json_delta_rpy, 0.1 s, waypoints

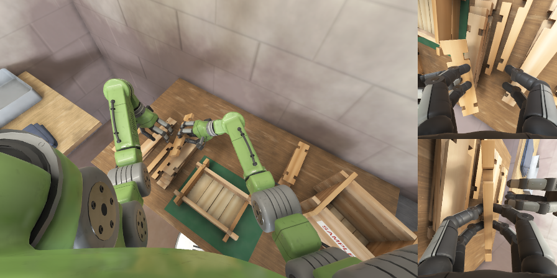R 489 216 128, 1 79 -61, 2 61 79, 8, tips 19 -10 146, 18 14 145, -18 13 146, -18 -11 145. L 458 306 137, -5 -40 -92, 12 91 -40, 61, tips 19 38 146, 18 -39 146, -18 -39 146, -18 38 146. Base. Head 13 60. Camera 99 18 838, 48 11 -87, 22 -97 0

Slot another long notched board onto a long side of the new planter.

{"right": {"position": {"x": -18.6, "y": -19.8, "z": 2.5}, "rotation": {"roll": -3.6, "pitch": 0.1, "yaw": -1.1}, "grip": 0.00, "thumb": {"thumb_x": -0.1, "thumb_y": 31.2, "thumb_z": -20.8}, "index": {"index_x": 0.0, "index_y": -41.8, "index_z": -29.5}, "middle": {"middle_x": 0.0, "middle_y": -44.6, "middle_z": -32.7}, "ring": {"ring_x": 0.0, "ring_y": 42.0, "ring_z": -31.0}}, "left": {"position": {"x": 14.1, "y": 18.1, "z": -9.1}, "rotation": {"roll": 6.6, "pitch": -0.8, "yaw": -3.5}, "grip": 0.49, "thumb": {"thumb_x": 0.0, "thumb_y": -0.2, "thumb_z": 0.0}, "index": {"index_x": 0.0, "index_y": -1.1, "index_z": 0.0}, "middle": {"middle_x": 0.0, "middle_y": -1.0, "middle_z": 0.0}}, "base": {"forward": 0.4, "left": -0.1, "turn_left": 0.0}, "head": {"pan": -0.5, "tilt": -0.2}}
